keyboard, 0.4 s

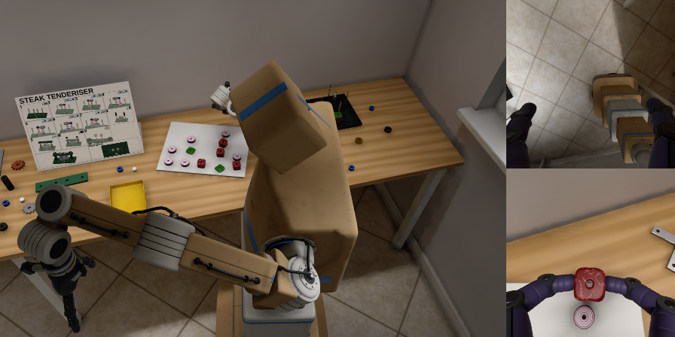R -84 1230 1334, 7 81 58, 99 1 -14, 26, tips 0 -23 130, 0 20 130. L -367 915 385, 0 100 0, -2 0 100, 126, tips 0 75 146, 0 -74 147. Base. Camera 1336, 1 77 64, 100 -1 0

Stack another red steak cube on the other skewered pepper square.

R> d94 r3 w8 e12 x15
